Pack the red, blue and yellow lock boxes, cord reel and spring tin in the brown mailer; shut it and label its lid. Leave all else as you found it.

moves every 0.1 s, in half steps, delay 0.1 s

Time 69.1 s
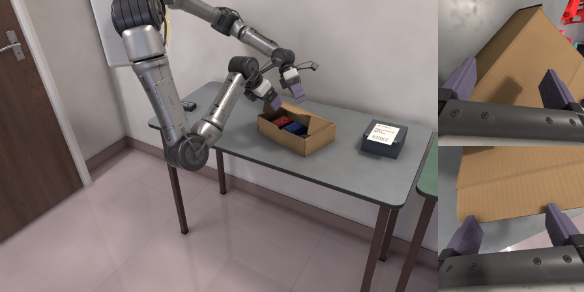C534 R532641525544584532558500419094e466638453 L568660557528570434479437425094e499601641

L481518490
L485506491
L489502491
hold
hold
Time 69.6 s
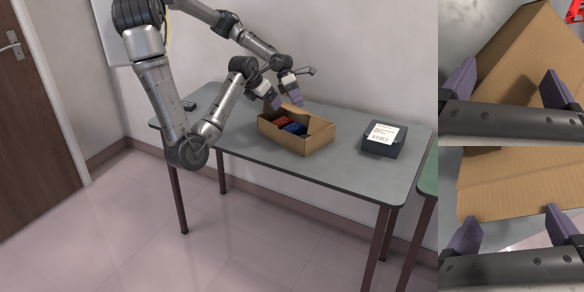C534 R532641525544584532558500419094e466638453 L566663556529570435479438424094e498603641

hold
R500506500511502483500
R498508500523502466500
R494512496527500460500 L490502493498502500500
R496512496527500462500 L490502493500504500500
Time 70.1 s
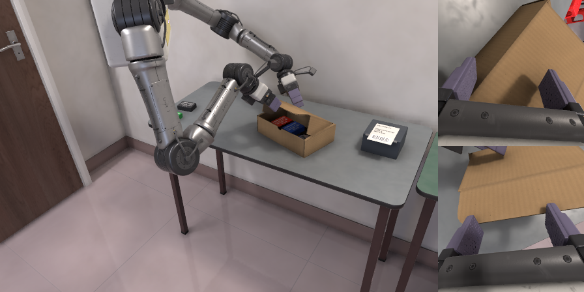C534 R532642525558569542558500419094e456638447 L565663555529570435478439424094e498603641

R496518496520502469500 L492502495500502500500
R496526498514502477500 L492502495500502500500
R498530500509500485500 L490502495500502500500
R502532500509500489500 L490502493500504500500
R506534502507502490500 L488502493500504500500
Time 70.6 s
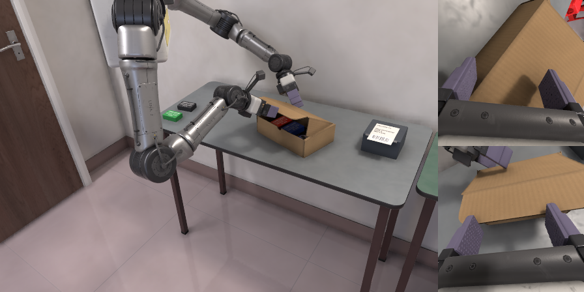C534 R530647524570551551559500419093e443637442 L565663555529570435474440424094e498602641

R508536505505502492500 L488502493500504500500
R512536507504502494500 L487502493498504500500
R511534509502502494500 L487502493498504500500
R511532509502502496500 L487502493500504500500
R511530509502502496500 L487504493502506498500
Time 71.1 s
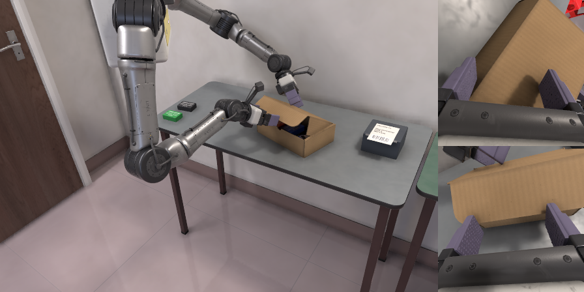C534 R532656525572545553559500419094e441637443 L564663555529570435469442424094e498602642

R515528509 L488504493502506498500
R515528509 L488506493502506498500
R517524511498502502500 L488506493502506498500
R519520514496504506500 L490506493502506498500
R519512512493504510500 L490506495502504498500
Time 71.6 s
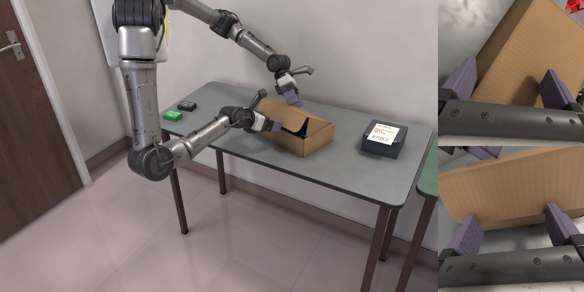C534 R535663528572547552559500419094e443639447 L563662554529569434464444425094e498602642

R517508511491502513500
R513504509489500517500
R512500507486502519500 L492508495
R512500507484502521500
R510502507484502521500 L492506495502502500500
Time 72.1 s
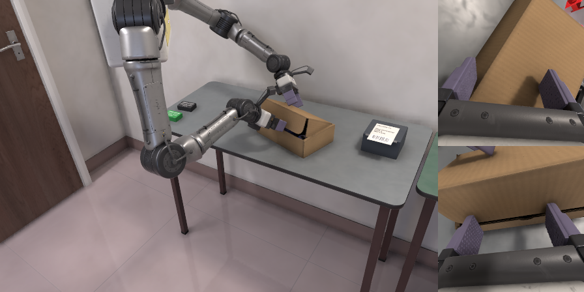C534 R538664530563562546559500419094e452640450 L563662554529570434463445425094e498602642

R506506504484502521500 L490508495502506496500
R502510502486502521500 L488508497504510494500
R500514498486502521500 L486508497505512492500
R498514498486502519500 L486508497505512490500
R498508500491500511500 L488506497
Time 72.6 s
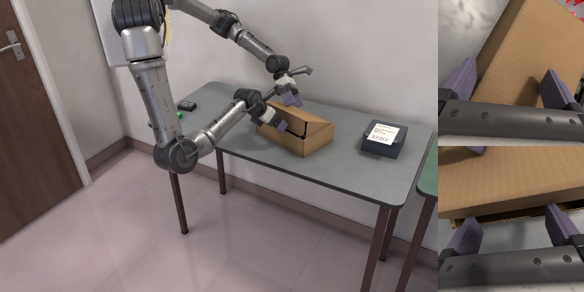C534 R539666530551578536558500419094e460640453 L562663554529569434454450427094e497602642

hold
R502500500498502502500
hold
L492506497502502500500
hold
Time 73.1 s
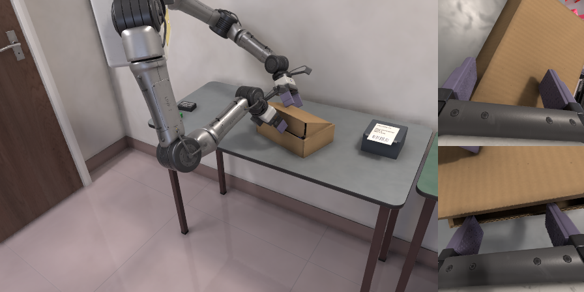C534 R538667530548580535559500419094e461640454 L561663554529569434452451427094e497602642

hold
L494510496502504498500
R502500500 L496514496504506496500
L498516496504508494500
R500496498 L498516494504508494500
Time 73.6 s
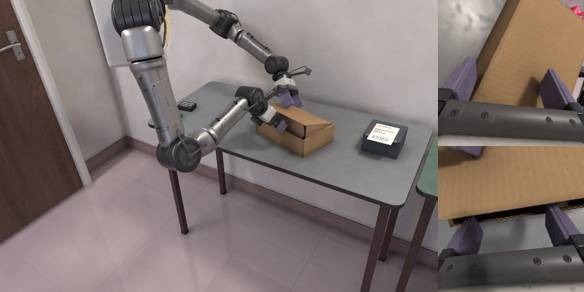C534 R538667530548580535559500419094e461640454 L561664554529569434448454428094e498602642

R496492496 L498516494504508494500
R492488493 L498516494505510492500
R487482489 L498518494505512490500
R481480486 L500518494507512488500e509500489
R475478482 L500518496507512488500
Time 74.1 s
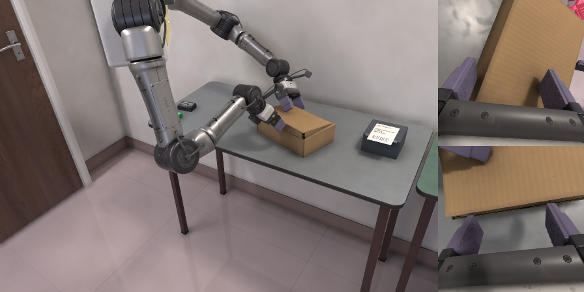C534 R535663528549580535558500419094e459639452 L562667553529570434438461432094e499603639

R477478482 L502516496507514488500
R483484487 L502514496505512488500
R487488491 L502512498505508490500
L500512500504506494500
hold
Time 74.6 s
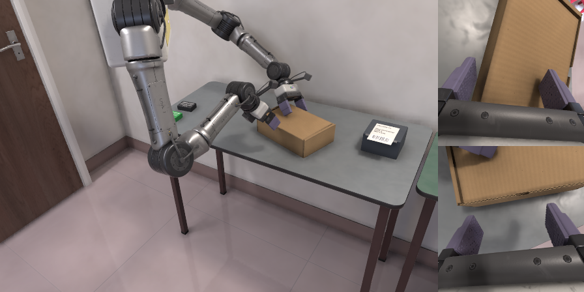C534 R531659524549580535558500419094e456639448 L563669551528569434429468437094e500603638

hold
hold
R519494489493492491460 L498486504
R546488477481484481460 L500464506504500498500
R575482466472476470460 L506444506508502499500
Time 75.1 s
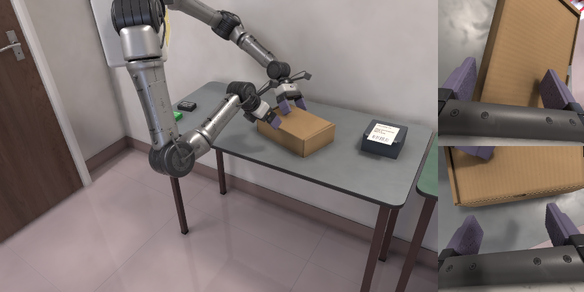C534 R535658522552579532562491422094e460637446 L562666552528570434429469437094e500602639

R593480459465472463500 L501446510516504503460
R600478454461468459460 L489462513529508508460
R600478452459466459460 L479480516543512511460e537452495
R602482450459466459460 L474490520555514514500e546448481
R604486452459466459467 L472496526561514517460e548450470
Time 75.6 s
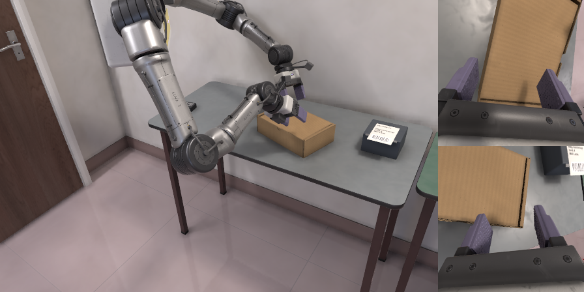C534 R561653510571566525569444454054e478628435 L559657556518589457426484435079e508590640

R602494454461466459500 L472498528561516517460
R602500454459466459500 L470498526559516517460
R600506454459466457500 L476498520547512514460
R600508456461466457500 L485498513533508511460
R596514457461466461500 L491500507517504507460
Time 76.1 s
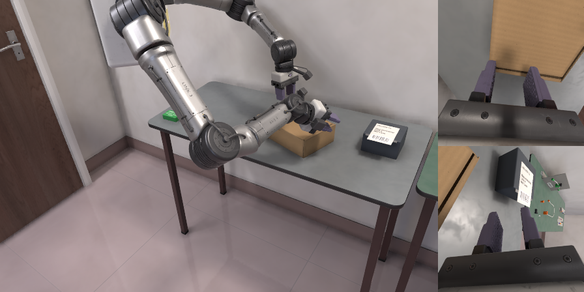C534 R589653498585545528547412501030e491618430 L553657562504600499419503441034e517582631

R589514463463470463500 L496500502506502502466
R568510471472476470500
R543510483481484481500
R523506492491492489500
hold
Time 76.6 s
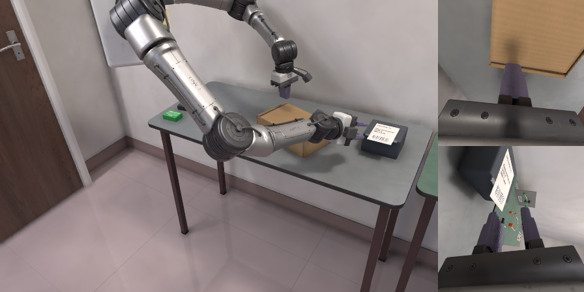C534 R605655491588532536522407529030e497616434 L553656562503600502419503442000e517582630

hold
hold
hold
hold
R506526494500500500496
R515550491500500498500
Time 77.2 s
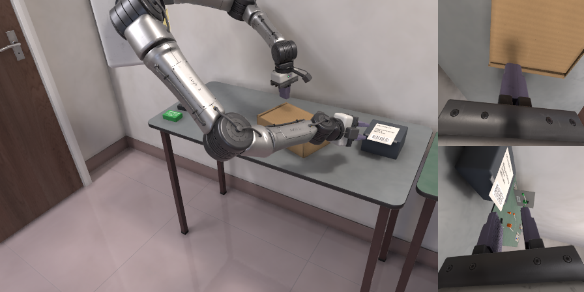C534 R605655491588532536522407529030e497617436 L553657562503600502419503442000e517582630

R525562494502500496500
R532556498502500496500
R540538507 L500500502
R545514516500500500490
R541500517
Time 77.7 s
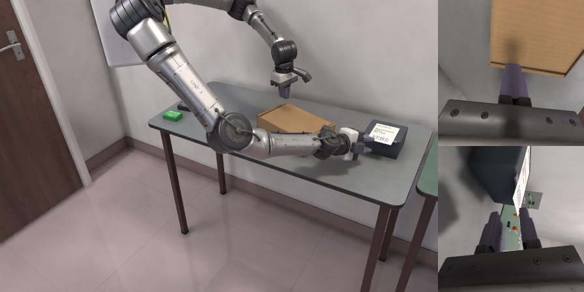C534 R613668491588530537520406528022e501622454 L552657562503600502419503442000e517582630

R531498514500500500492
R521494510
R514490505
R508490503
hold
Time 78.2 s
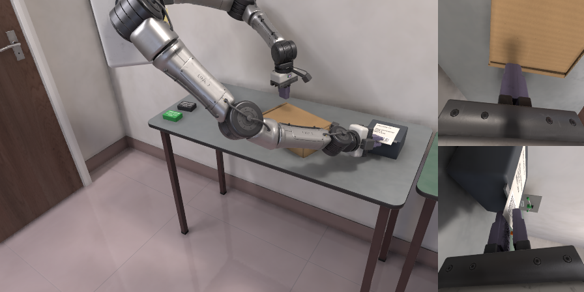C534 R620667494588529537520406528009e507619459 L553657562503600502419503442000e517582630

hold
R500500500500500500491
hold
hold
hold
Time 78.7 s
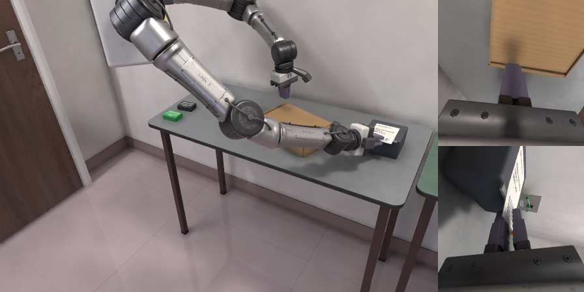C534 R620667494588530537520406528009e507619459 L553657562503600502419503442000e517582630

L500500500
hold
R498508498
R496500496
R495490492
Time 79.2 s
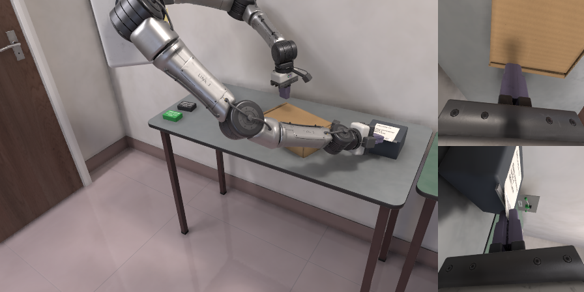C534 R620666494588529537519406527000e506619459 L553657562503600502419503442000e517582630

R491480487
R489470485500500500500
R487458483506500494500
R487450483515500489500
R485450481519500487500
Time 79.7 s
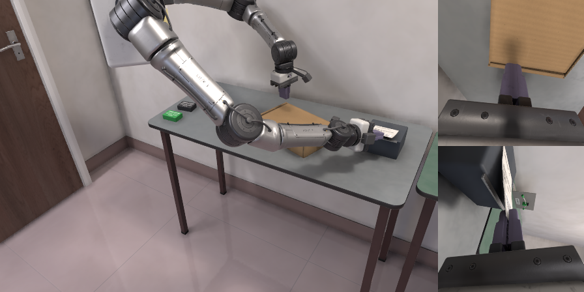C534 R618658490589526538517405524000e502619448 L553656562503600502419503442000e517582630

R487454483519500487500
R493470487511500491500
hold
hold
hold
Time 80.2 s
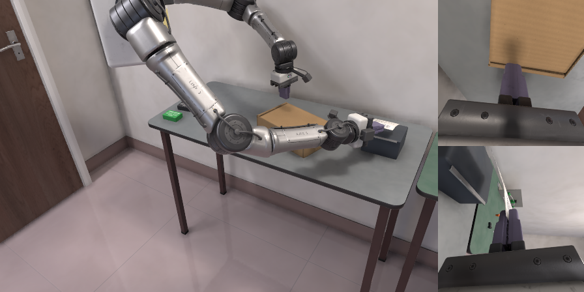C534 R615650487590515540510402514000e498622446 L553657562503600502419503442000e517582630

hold
R479500514502502500500
R456498531502506500500
R430500547500510498500
R419500556500512498500
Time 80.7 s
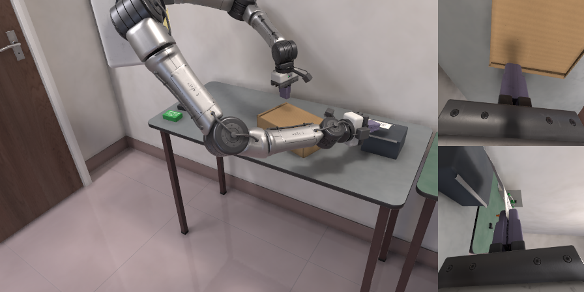C534 R609650491592515537511402514000e490627446 L553657562503600502419503442000e517582630

R415498560502512498500
R415496558502512498500
R413498557500512498500
R413498559500512500500e420536550
R413498559502512500500e419532556
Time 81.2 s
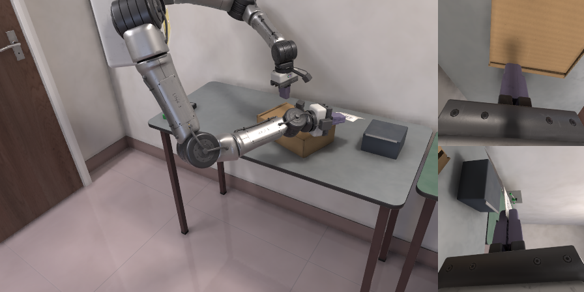C534 R586649507595514527511401512000e469639457 L553657562503600502419503442000e517582630

R415496560502512498500
R415498558500512498500
R415498560500512498500
R415498560502512498500
R417500556502512498500
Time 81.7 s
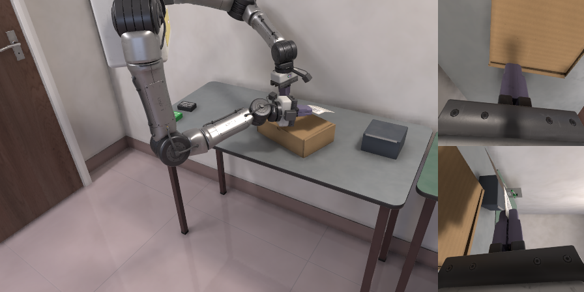C534 R563649523598513516511401510000e445644477 L553657562503600502419503442000e517582630

R430514547500510498500
R449530536500506500500e441486562
R472544520e471492532
R492548505e495498508
R498544498
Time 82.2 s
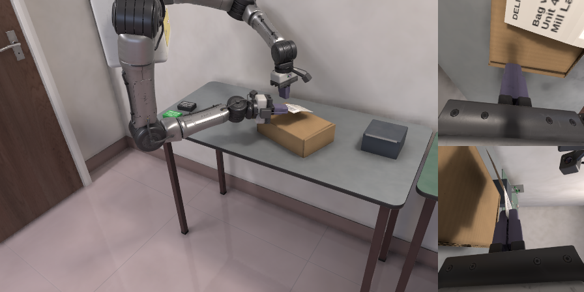C534 R549656532599513510512401508000e431641491 L553657562503600502419503442000e517582630

R498532496
R498526496
R498524498500502500500
R498514498
hold
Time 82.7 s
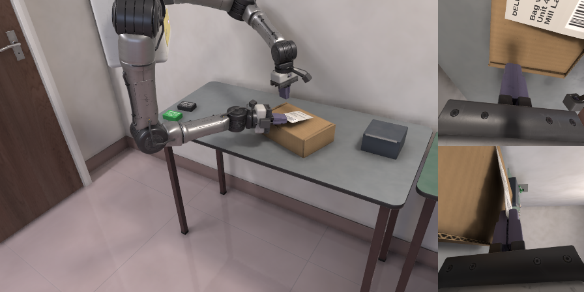C534 R549664531599512510512401508000e434642487 L553657562503600502419503442000e517582630

R500500500
hold
L502500496
L514506481
L527512464
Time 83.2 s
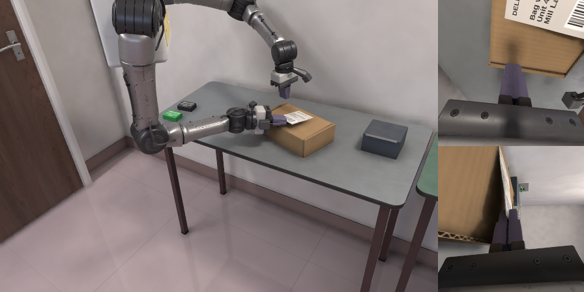C534 R549664531599512509512401508000e434642487 L553657562503600502419503442000e518582628

L538514447
L545516437
L545520437
L543522443e514510421
L529524462
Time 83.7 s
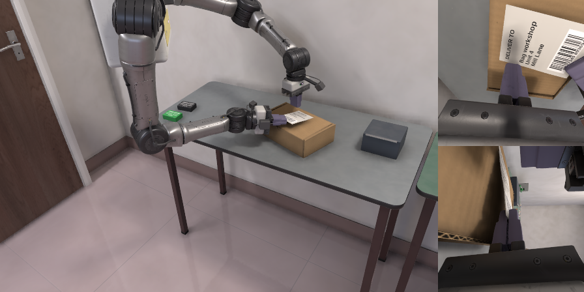C534 R549664531599512509512401508000e434642487 L564661547502600502419503442000e522586609

R500500500500498500514 L517528481
L504532494
L500528500
R500496500 L500516500
R500492500
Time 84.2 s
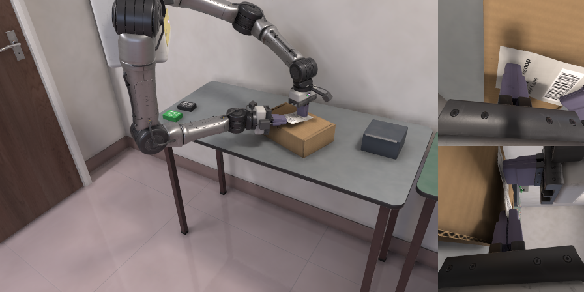C534 R549664531599512510512401508008e433642487 L567668543502600502419503442000e522589603

R492490499
R482492499
R468494498
R456494495500500500526
R451490486
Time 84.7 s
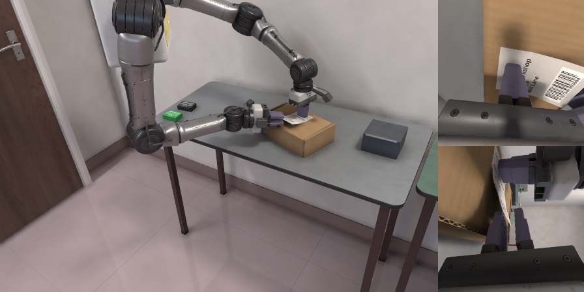C534 R544661531599512510512401508014e427641486 L567668543502600502419503442000e522589603

R452484474
R466474451e449488480 L500494500
R481468432 L496484498
R491468435 L481480486
R496476452 L464486473
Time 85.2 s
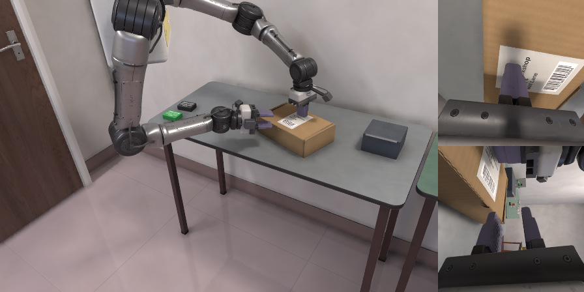C534 R535656519599513510512401508040e415638480 L566666543503600502419503442000e522588604

R498488474 L460498471
L469510480
L485520491
L496524498
L500516500
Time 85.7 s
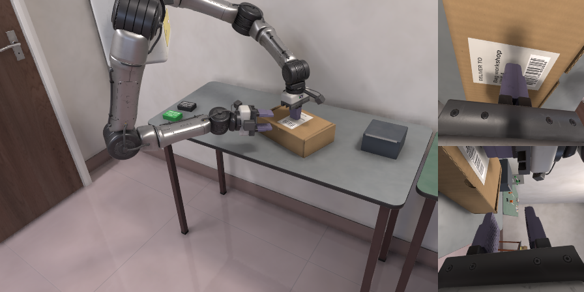C534 R534653515599512510512401508040e415638477 L559668538503600502419503442000e521591603

L500504500
L500494500
L496484498
L481480486e506486502
L466486475
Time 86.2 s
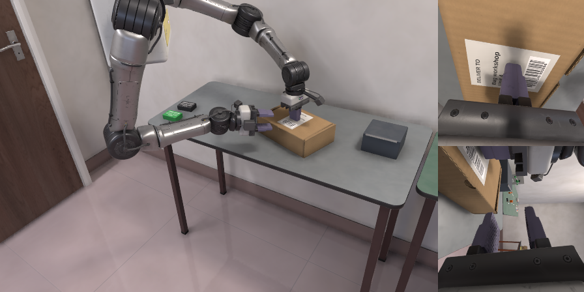C534 R534653515599512510512401508040e415638477 L558666537503600502419503441000e522589603

L464498471
L472510478
L483520489
L494524500
L500518502
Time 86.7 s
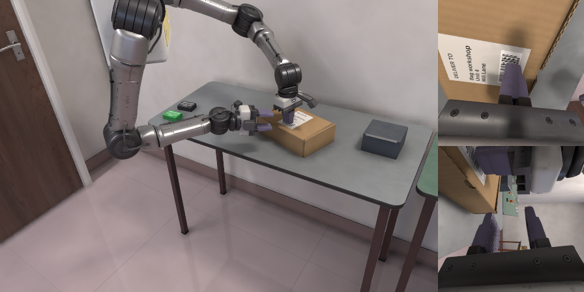C534 R535653515599512510512401508040e415638477 L551668532503600502419503442000e521592601

hold
hold
R500500498500500500540 L500478502
R500500500500500500540 L495452508500500500540
R500498500500500500540 L480440531500500500540
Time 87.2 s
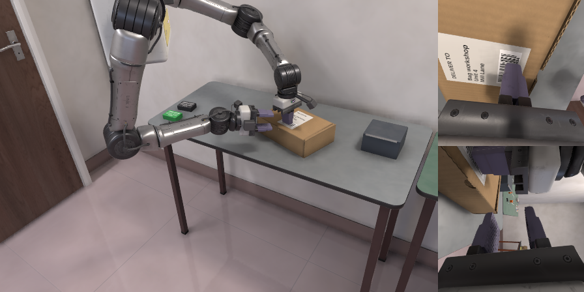C534 R534653514599512510512401508040e415638477 L551664532503600502419503442000e521589603

R500498502500500500540 L459446559500500500540e502464578
R498500502500500500540 L446458578500500500540
R500500502500500500536 L439468586500500500540
L437472585500500502540
R500500500 L440474582500500502540
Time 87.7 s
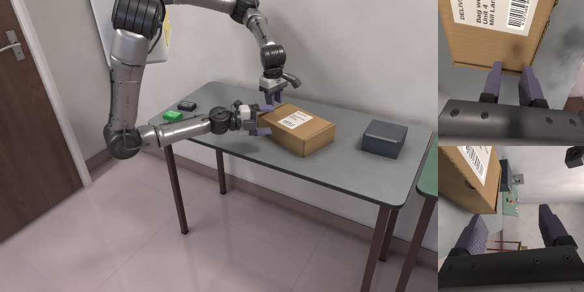C534 R535653515599512510512401508085e415638477 L537653552503600501419503442037e518582627

L451478566500500500540
L464484547502500500540e482482547
L482492525502500502539
hold
R500500498
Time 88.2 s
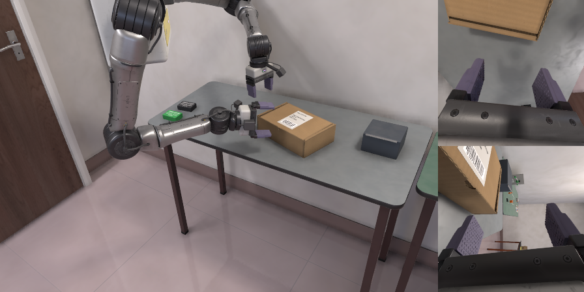C534 R535653515599512510512401508094e415638477 L529649562503600502419503442082e514579639

hold
hold
hold
hold
hold
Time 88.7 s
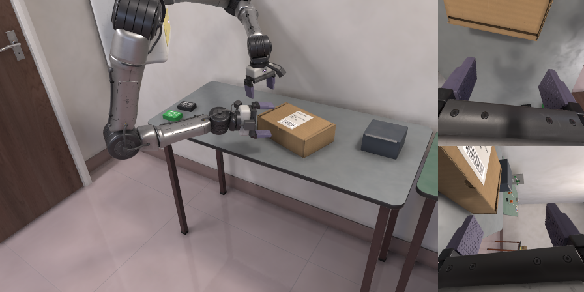C534 R534653515599512510512401508094e415638477 L529649562502600502419503442094e514579638

hold
hold
hold
hold
hold
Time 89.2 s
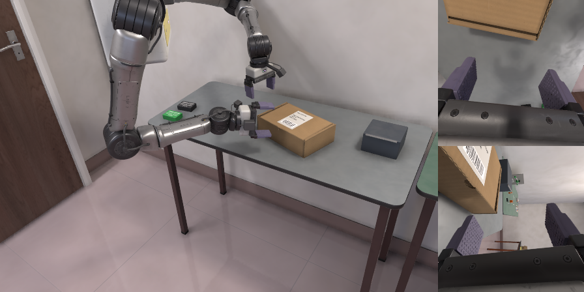C534 R534653515599512510512401508094e415638477 L529649562502600502419503442094e514579638

done
